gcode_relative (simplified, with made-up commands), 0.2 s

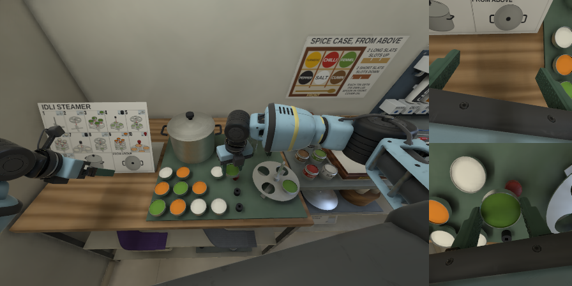R 483 -153 94, 0 0 -100, 9 -100 0, 54. L 530 304 162, 46 -22 -86, -43 -90 0, 110. Base. Head -12 45. Camera 164 -17 573, 69 -15 -71, -21 -98 0

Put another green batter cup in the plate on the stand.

T1 G91 G1 X13.8 Y-44.2 Z0.2 A0.1 B0.2 C-7.6 S44.1
